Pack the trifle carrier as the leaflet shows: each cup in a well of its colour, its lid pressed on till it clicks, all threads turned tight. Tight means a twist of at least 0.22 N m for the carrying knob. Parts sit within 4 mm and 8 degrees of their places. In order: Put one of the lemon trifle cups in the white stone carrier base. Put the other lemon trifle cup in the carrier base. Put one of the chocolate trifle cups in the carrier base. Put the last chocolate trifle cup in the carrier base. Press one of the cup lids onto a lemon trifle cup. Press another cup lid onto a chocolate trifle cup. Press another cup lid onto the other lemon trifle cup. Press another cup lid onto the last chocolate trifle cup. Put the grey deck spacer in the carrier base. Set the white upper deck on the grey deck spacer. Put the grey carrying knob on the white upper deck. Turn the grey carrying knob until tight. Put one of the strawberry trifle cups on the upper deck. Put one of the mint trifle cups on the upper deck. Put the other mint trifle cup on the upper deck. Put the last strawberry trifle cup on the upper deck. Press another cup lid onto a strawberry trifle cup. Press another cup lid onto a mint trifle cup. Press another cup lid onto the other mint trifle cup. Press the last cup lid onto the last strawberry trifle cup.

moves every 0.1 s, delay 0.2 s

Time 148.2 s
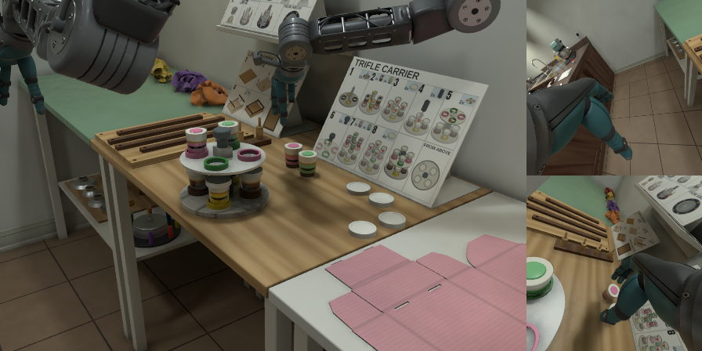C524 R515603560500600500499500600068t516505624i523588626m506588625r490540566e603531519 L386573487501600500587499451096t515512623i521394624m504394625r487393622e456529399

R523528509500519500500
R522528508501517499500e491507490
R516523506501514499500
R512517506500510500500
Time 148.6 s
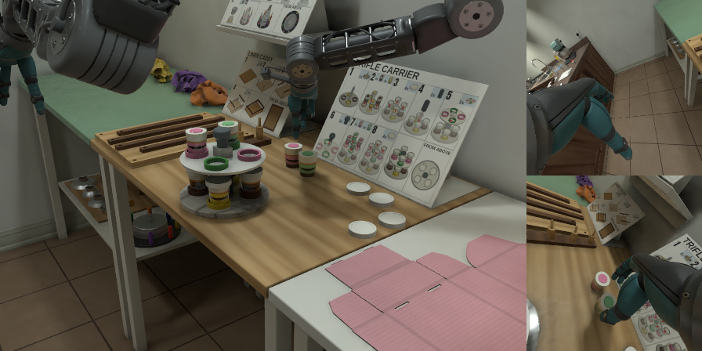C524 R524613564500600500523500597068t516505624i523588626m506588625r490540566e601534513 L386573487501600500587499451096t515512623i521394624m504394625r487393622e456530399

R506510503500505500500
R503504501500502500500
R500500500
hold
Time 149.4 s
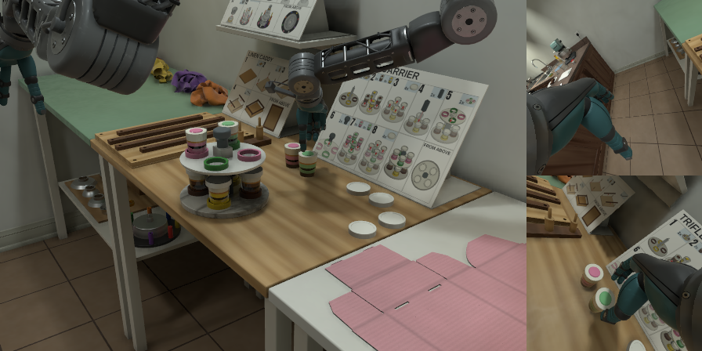C524 R528620566500600500535500594061t515509624i523585626m506584625r490540566e598535511 L386573487501600500587500451096t515512623i521394624m504394625r487393622e456530399

R499523500i500496500m500495500
R500515500t500504500i500496500m500495500
R500508500t500504500i500495500m500495500
Rt500504500i500495500m500495500
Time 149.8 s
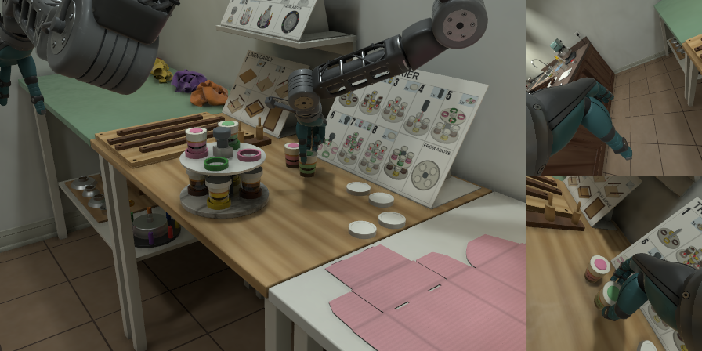C524 R528630566500600500535500594049t515514624i523580626m506578625r490540566e594537511 L386573487500600500587500451096t515512623i521394624m504394625r487393622e456530399

R500501500t500504500i500495500m500495500
Rt500499500i500494500m500499500
Ri500494500
Rt500504499i500498499m500497499
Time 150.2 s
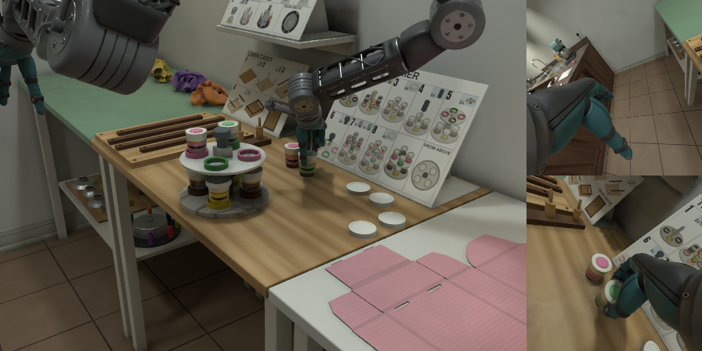C524 R528630566500600500535500594044t515515624i523574626m506575626r490540566e594537511 L386573487501600500587500451096t515512623i521394624m504394625r487393622e456530399

Rt501515498i500496499m500494498r500500498
Rt502522496i499493498m500491497r500500497
R500498499500499500500t502523496i499490498m500490497r500500497
R499490495500496500500i499489498m500489497r500500497
R498481490500491500500r500500497e517492503
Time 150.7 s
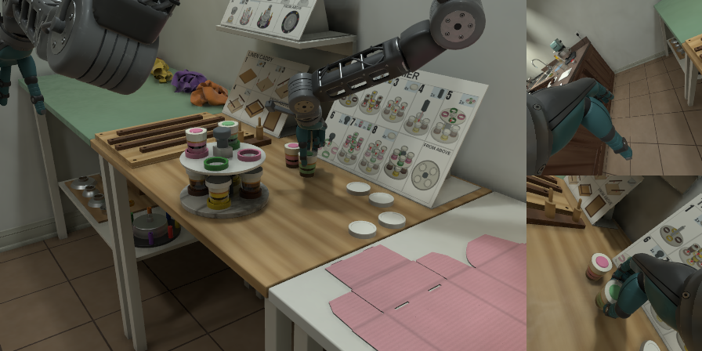C524 R528630566500600500535500594040t515518624i524573625m506574625r490540563e594537511 L386573487501600500587499451096t515512623i521394624m504394625r487393622e456530399

R497474483500486500500r500500497e525488505
R497470478500483500500r500501497e528484506
R497469474500481500500
R496469474500480500500r500501497
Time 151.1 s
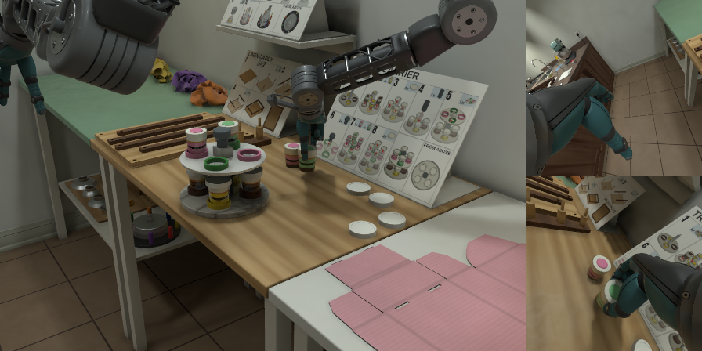C524 R528622561500600500521500598040t515518624i524573625m506573625r490540560e603533512 L386573487501600500587499451096t515512623i521394624m504394625r487393622e456530399

R495470474500480500500
R493470474500481500500
R491472472500481500500r500501499
R489475471500481500500e512487513
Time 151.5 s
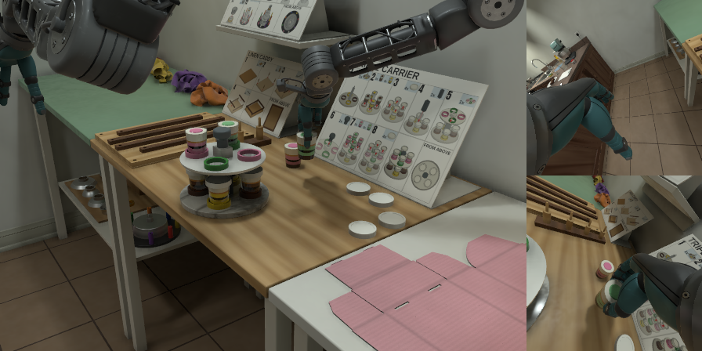C524 R526610550501600501493500600040t515518624i524573625m506573625r490542556e613526515 L386573487501600500587499451096t515512623i521394624m504394625r487393622e456529399

R486479470499480500500
R482481470499480500500
R479485469500481500500
R476488470500481500500
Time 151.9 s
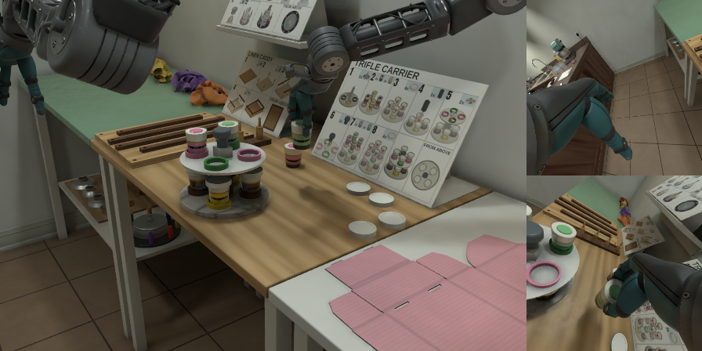C524 R521600538501600500466500594040t515518624i524573625m506573625r490543556e616522520 L386573487501600500587499451096t515512623i521394624m504394625r487393622e456529399

R474492471500481500500e488507510
R472495472499480500500
R470498473499480500500
R469499475500481500500
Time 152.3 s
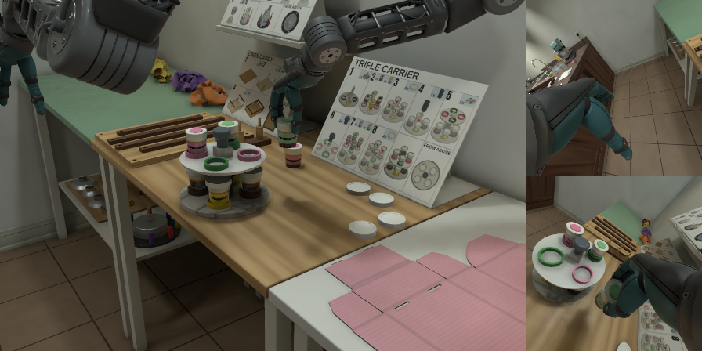C524 R509596524501600501439500579040t515518624i524573625m506573625r490543556e611525523 L386573487500600500587500451096t515512623i521394624m504394625r487393622e456530399

R467500478500481501500
R465500481499481501500
R463500487499480500500
R461499491500480500500
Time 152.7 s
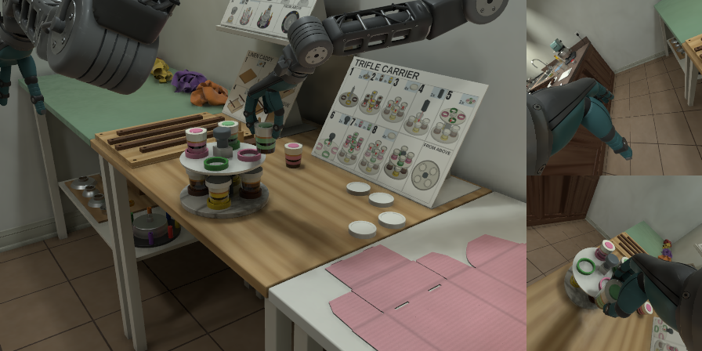C524 R498596516501600501422500562040t515518624i524573625m506573625r490543556e602530525 L386573487500600500587500451096t515512623i521394624m504394625r487393622e456530399

R461499498500481500500
R463499503499482500500
R469499508499485500500e472500523
R477500508499489501500e479498520
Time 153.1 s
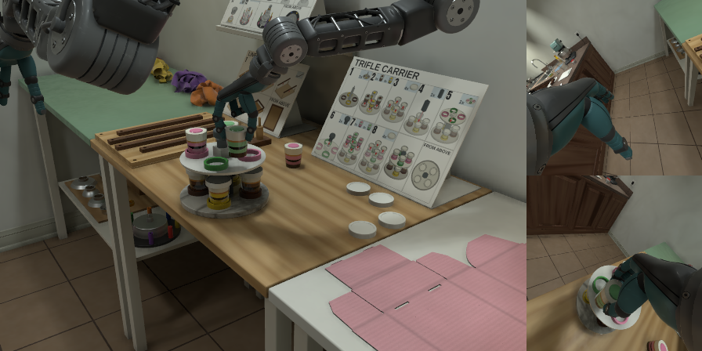C524 R480596513501600501407501536040t515518624i524573625m506573625r490543556e589533532 L386573487500600500587500451096t515512623i521394624m504394625r487393622e456530399

R488500506500494501500e489498511
R496500502
hold
hold
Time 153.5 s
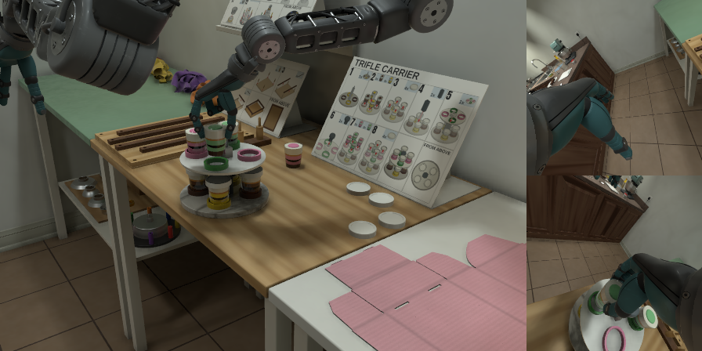C524 R474596516501600501403500526040t515518624i524573625m506573625r490543556e583533537 L386573487500600500587500451096t515512623i521394624m504394625r487393622e456530399

R501506500
R501512499
R502515499
R500512499
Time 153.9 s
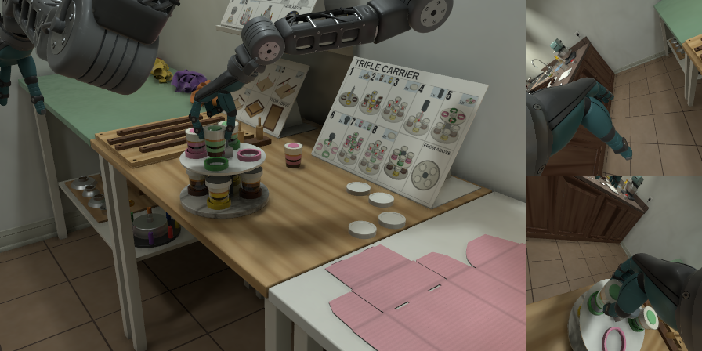C524 R474599516501600501404500526040t515518624i524573625m506573625r490543556e583533537 L386573487501600500587499451096t515512623i521394624m504394625r487393622e456530399

R500510501
R500508500
R501506501
R501505500
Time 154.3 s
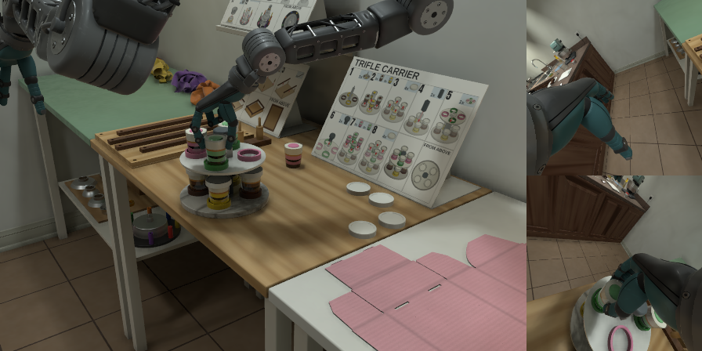C524 R474603516500600501404500526040t515518624i524573625m506573625r490543556e583534535 L386573487501600500587500451096t515512623i521394624m504394625r487393622e456530399

hold
hold
R501501500
hold
